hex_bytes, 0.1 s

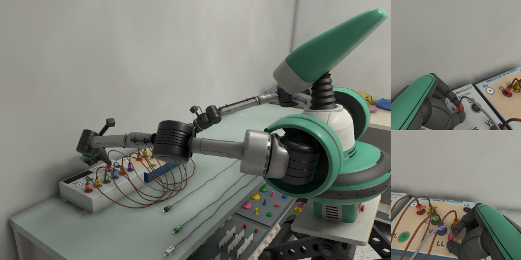R -84 538 1264, -43 81 -40, -70 -2 71, 2, tips 15 35 124, 16 58 125, 6 45 63, -10 42 56, -22 42 51. L -319 521 1081, 38 81 44, 73 4 -68, 2, tips 16 -34 124, 16 -57 125, 6 -45 63, -10 -43 56, -22 -42 50. Base. Camera 1419, 1 34 94, 100 -2 0

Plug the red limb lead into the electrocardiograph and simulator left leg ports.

8088058007F0756811FFF8008008008008008008008008008008008008008008008037FC80280876F80AFFF800800800800800800800800800800800800800800800800800800
